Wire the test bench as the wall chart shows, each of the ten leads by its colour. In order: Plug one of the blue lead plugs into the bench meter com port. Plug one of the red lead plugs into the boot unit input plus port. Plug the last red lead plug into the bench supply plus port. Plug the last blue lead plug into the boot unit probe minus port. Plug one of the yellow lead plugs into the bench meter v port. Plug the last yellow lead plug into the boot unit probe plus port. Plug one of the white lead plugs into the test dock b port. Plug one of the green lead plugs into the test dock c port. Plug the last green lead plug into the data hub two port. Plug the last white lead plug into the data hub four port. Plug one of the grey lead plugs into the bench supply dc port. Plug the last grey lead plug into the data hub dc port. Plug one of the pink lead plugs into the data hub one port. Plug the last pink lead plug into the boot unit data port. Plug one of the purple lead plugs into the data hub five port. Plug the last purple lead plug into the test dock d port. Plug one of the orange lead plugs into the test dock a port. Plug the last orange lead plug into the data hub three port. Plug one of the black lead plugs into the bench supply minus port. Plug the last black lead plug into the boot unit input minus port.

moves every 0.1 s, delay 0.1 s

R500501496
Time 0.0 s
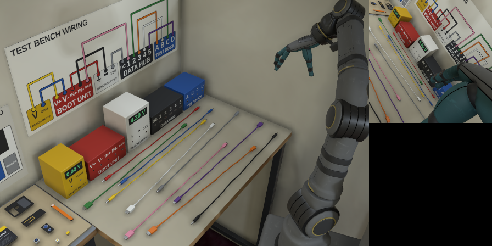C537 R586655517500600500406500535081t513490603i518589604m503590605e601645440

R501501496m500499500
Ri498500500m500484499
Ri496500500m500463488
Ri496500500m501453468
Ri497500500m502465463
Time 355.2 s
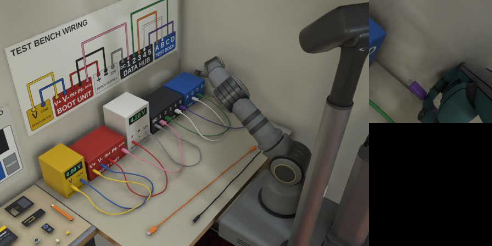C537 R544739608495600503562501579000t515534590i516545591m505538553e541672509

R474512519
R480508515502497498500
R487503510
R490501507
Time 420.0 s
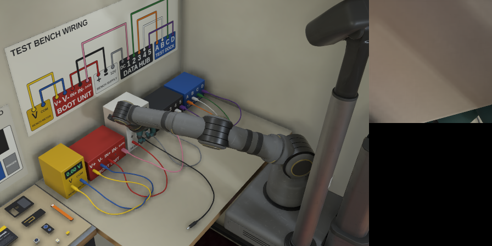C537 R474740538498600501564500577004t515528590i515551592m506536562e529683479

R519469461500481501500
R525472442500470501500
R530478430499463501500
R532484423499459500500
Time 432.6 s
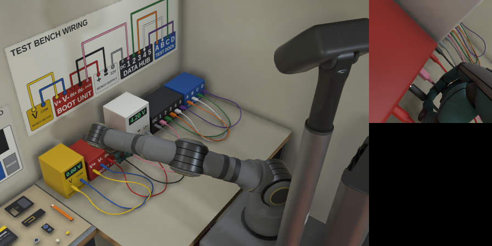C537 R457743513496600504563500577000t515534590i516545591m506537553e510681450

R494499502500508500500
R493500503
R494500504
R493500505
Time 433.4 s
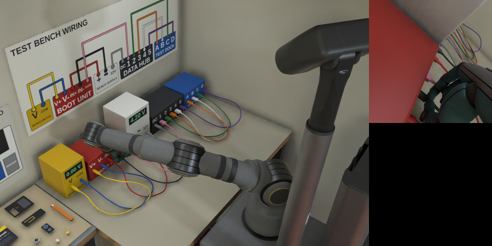C537 R455743514496600504569500572000t513535590i516545591m506537553e507685454

hold
R497500502500498500500
R500500501500496500500
R503500500500494500500
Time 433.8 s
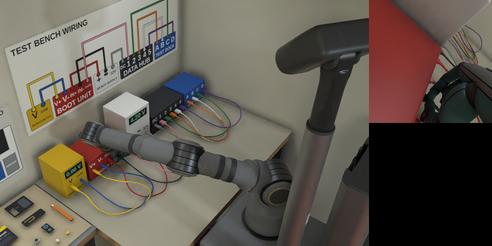C537 R454743515496600504569500573000t512535590i516545591m506537553e508685454

R505499500500493500500
hold
R503499499
hold
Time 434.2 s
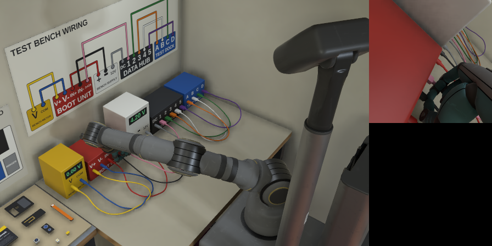C537 R455743515496600504564500577000t514534590i516545591m506537553e509682452

hold
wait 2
Rt504516488i504484488m500500502
Rt502503496i501496496m499500505
Rt500494500i499506500
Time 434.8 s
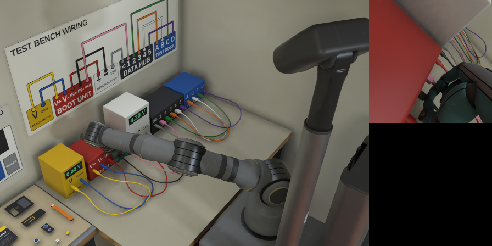C537 R455743515496600504564500577000t515534590i516545591m506537555e509682452

R502500500t500493501i499507501m500500504
Rt500493501i499508501m500500502
Rt500496501i499504501m500500502
Ri500501500m500500502
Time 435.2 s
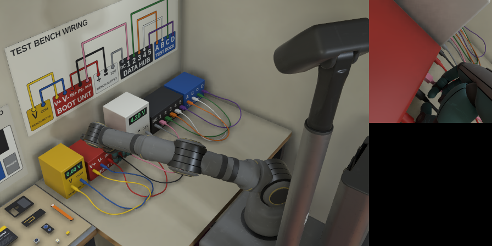C537 R455743514496600504564500577005t515527590i515553592m505537559e509682451

Ri500499500
R501498500m500500502
R501496499
R504487498
R508477495m500500501
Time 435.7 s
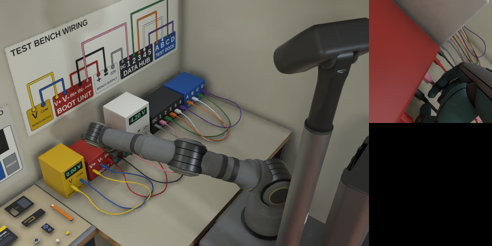C537 R456743514496600504564500577006t515526591i515552592m505537561e509682451

R517467489
R526460481t500501500
R535454474
R542451468
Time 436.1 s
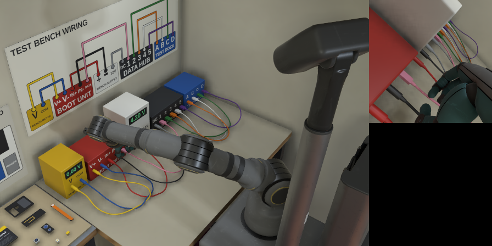C537 R462731509495600504564500577005t515527591i515552592m505537562e515672445

R546450466
R547452465
R543458469e550464483
R536465475e543472489
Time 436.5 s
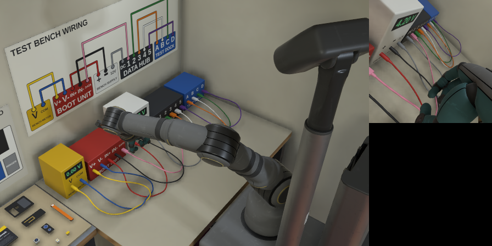C537 R474718500495600504564500577005t515527591i515552592m505537562e527661439

R525477484
hold
hold
hold
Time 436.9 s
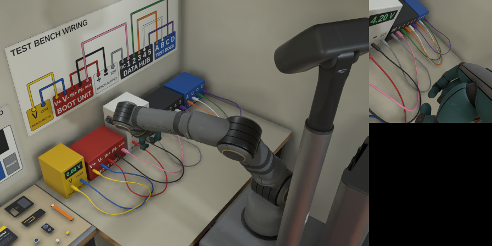C537 R481711495495600504564500577005t515527591i515552592m505537562e538654436

hold
hold
hold
hold
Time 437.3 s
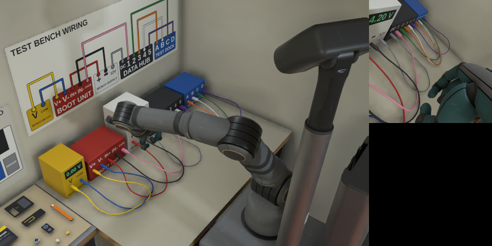C537 R481711495496600504564500577005t515527591i515552592m505537562e538653436

hold
hold
hold
hold
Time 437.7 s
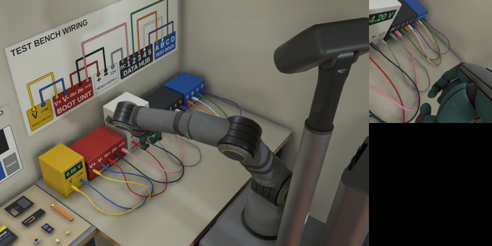C537 R481711495496600504564500577005t515527591i515552592m505537562e538653436

done
